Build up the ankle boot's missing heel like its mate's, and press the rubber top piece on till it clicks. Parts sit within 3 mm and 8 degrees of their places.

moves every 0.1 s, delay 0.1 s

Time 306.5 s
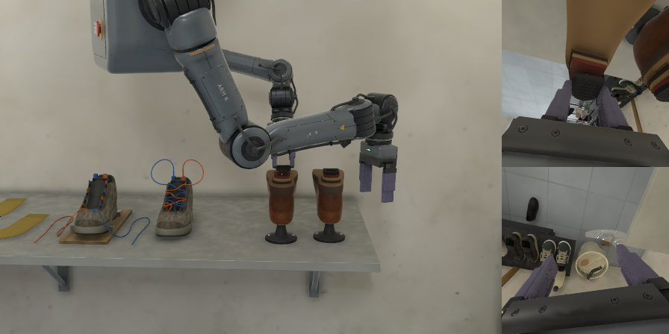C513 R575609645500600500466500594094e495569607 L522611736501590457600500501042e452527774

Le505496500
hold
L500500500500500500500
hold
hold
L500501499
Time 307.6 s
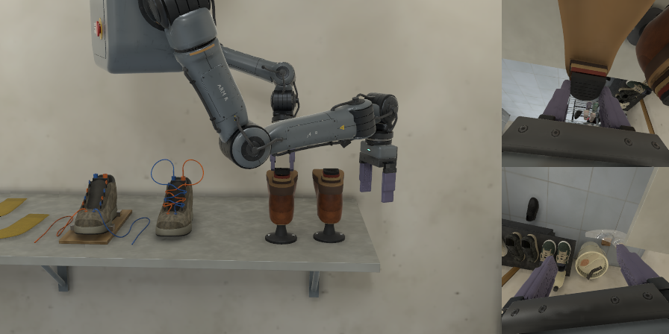C513 R575609645500600500466500594094e495569607 L522614737497591458600500494046e456524774

L501505500
L500507500
L500509500
L500511500
L500512500
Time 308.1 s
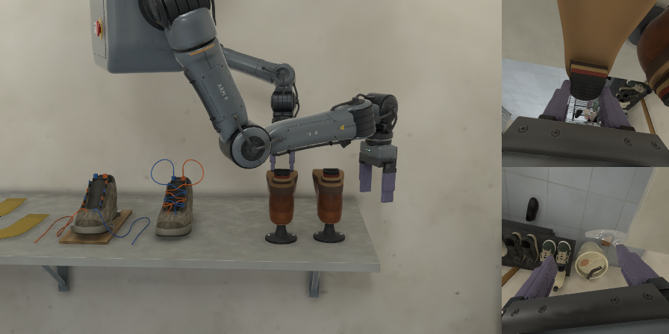C513 R575609645500600500466500594094e495568607 L522615737497590457600500494046e456525773

L501514500
L501515501501499500500
L500500499500500500500
L501500500501500499500
hold
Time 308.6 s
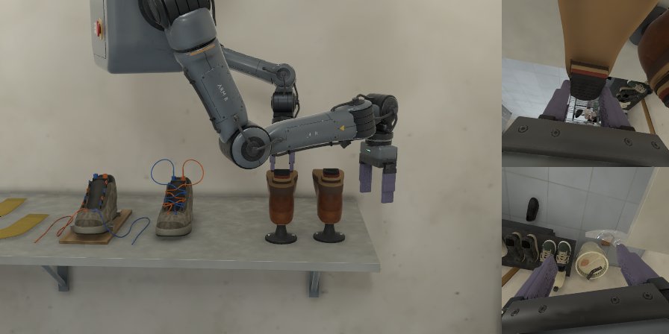C513 R575609644500600500466500594094e495569607 L522615737497590457600501494046e456525773

hold
hold
L501500500
hold
L501500500501499499500
L501499500
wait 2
L501499500501500500512
hold
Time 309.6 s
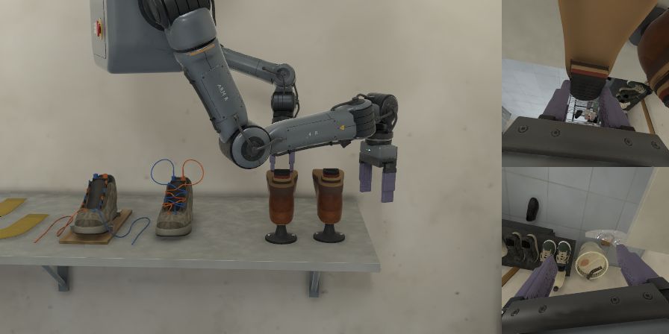C513 R575609645500600500466500594094e495569607 L522615737497590457600501494046e456525773

L501499500500499499500
hold
hold
hold
L500499500500500500527
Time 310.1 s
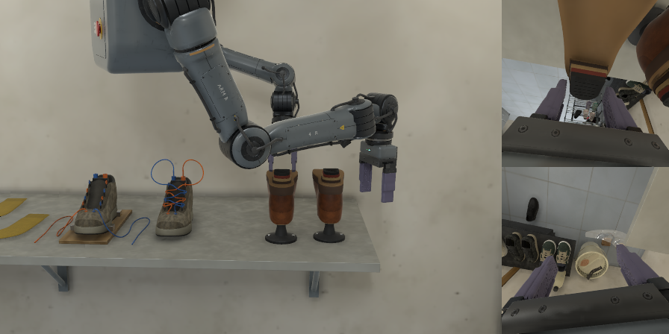C513 R575609645500600500466500594094e495569607 L522614737498590457600500495058e456525774

L500495497
L500488493
L500479487e498487506
L499475484e499484507
L499479487e499490504
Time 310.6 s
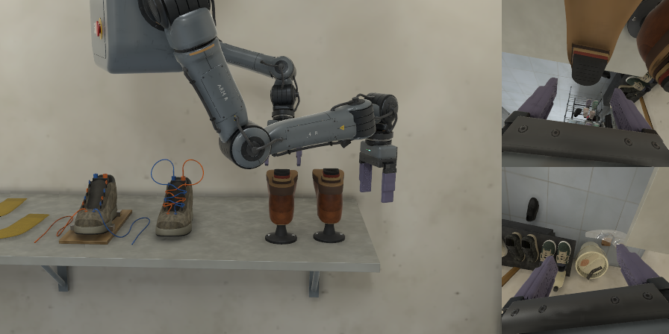C513 R575609645500600500466500594094e495569607 L522607733498591458600500495085e455522775

L499487491500500500500e500492503
L500494496
L500498499
hold
L500500500
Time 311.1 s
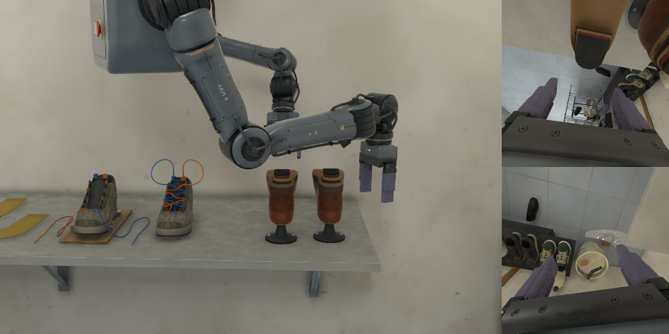C513 R575609645500600500466500594094e495569607 L522602729498591458600500495085e455518777

hold
hold
hold
hold
hold
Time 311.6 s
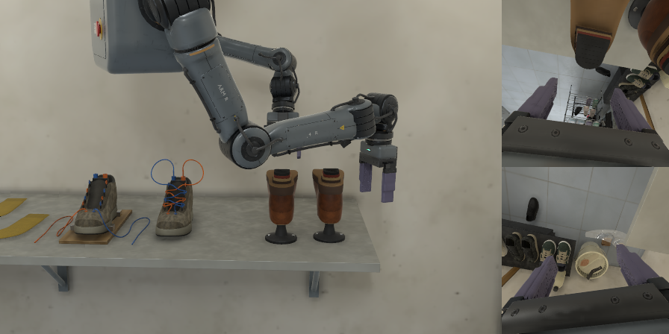C513 R575609645500600500466500594094e495569607 L522602729498591458600500495085e455518777

hold
hold
hold
hold
hold
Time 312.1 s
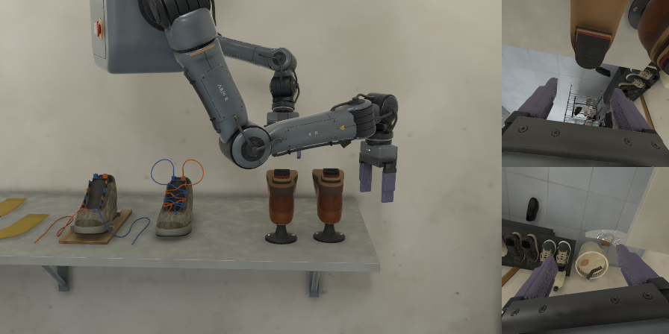C513 R575609645500600500466500594094e495569607 L522602729498591458600500495085e455518777

done
